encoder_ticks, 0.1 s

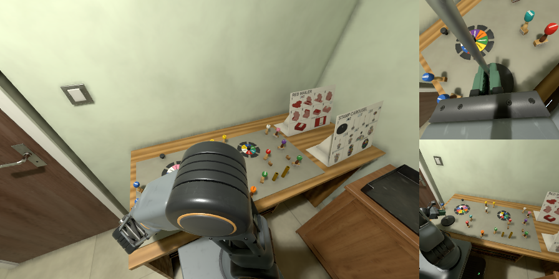R joints -62 14 134 -64 67 -33, 334 186 129, 67 -51 -54, -62 -79 -1, 7. Torso joints 489. Base. Camera 18 136 674, 70 -27 -66, -37 -93 0
1340,2206,3575,1322,2813,1667,7,489,0,0,2048

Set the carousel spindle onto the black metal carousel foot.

1343,2207,3574,1322,2814,1663,0,489,0,0,2048
